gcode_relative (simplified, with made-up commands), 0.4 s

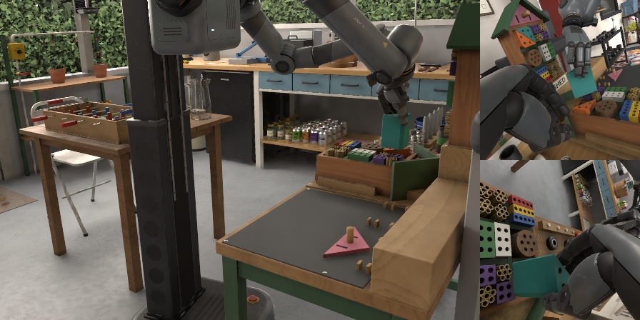R 622 -35 192, 32 20 -92, -52 85 0, 31, tips 17 21 124, 25 68 125, 6 69 125, -13 41 62. L 570 204 210, -7 -53 -85, -52 74 -42, 10, tips 17 -34 123, 25 -60 124, 6 -60 125, -14 -60 121. Base. Camera 702 -1224 441, -38 88 -29, 92 39 -3

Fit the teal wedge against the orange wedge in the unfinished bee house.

T1 G91 G1 X6.9 Y17.6 Z-4.3 A0.3 B0.1 C0.4 S16.1
T2 G91 G1 X0.4 Y-0.9 Z0.3 A0.0 B0.0 C0.0 S9.5
